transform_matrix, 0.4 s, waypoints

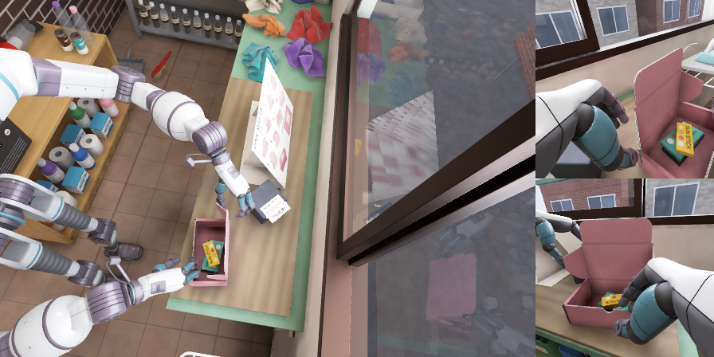R 538 -42 919, 12 60 -79, 98 4 18, 24, tips 21 36 153, 30 81 155, 6 79 153. L 655 151 967, 0 -42 -91, -92 35 -17, 50, tips 21 -23 154, 30 -93 154, 6 -93 154. Base. Camera 730 -200 1949, 3 44 -90, 98 16 11
right matrix: -0.141 0.983 0.117 0.538 0.801 0.044 0.597 -0.042 0.581 0.178 -0.794 0.919; gripper: 0.024; thumb: 0.021 0.036 0.153; index: 0.030 0.081 0.155; middle: 0.006 0.079 0.153
left matrix: -0.387 -0.922 0.003 0.655 -0.837 0.350 -0.421 0.151 0.387 -0.165 -0.907 0.967; gripper: 0.050; thumb: 0.021 -0.023 0.154; index: 0.030 -0.093 0.154; middle: 0.006 -0.093 0.154
base: 0.000 0.000 0.000

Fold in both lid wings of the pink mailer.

right matrix: -0.131 0.986 0.099 0.542 0.799 0.046 0.599 -0.043 0.587 0.158 -0.794 0.906; gripper: 0.036; thumb: 0.022 0.036 0.153; middle: 0.002 0.103 0.161
left matrix: -0.385 -0.923 0.000 0.658 -0.837 0.350 -0.421 0.151 0.389 -0.162 -0.907 0.963; gripper: 0.049
